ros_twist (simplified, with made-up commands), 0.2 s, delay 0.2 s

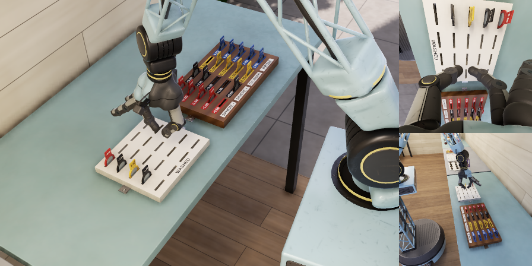R 592 -98 97, 10 -2 -99, 98 -14 11, 10, tips 0 -18 176, 30 123 159, 0 16 178, -30 123 159. Camera 69 738 996, 32 -65 -69, -91 -41 -4

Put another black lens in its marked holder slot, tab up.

twist: {linear: {x: -0.021, y: 0.182, z: -0.020}, angular: {x: 0.00, y: 0.00, z: 0.00}}
gripper: {position: 0.010}
thumb: {thumb_x: 0.000, thumb_y: 0.000, thumb_z: 0.000}
index: {index_x: 0.000, index_y: 0.000, index_z: 0.000}
middle: {middle_x: 0.000, middle_y: 0.000, middle_z: 0.000}
ring: {ring_x: 0.000, ring_y: 0.000, ring_z: 0.000}
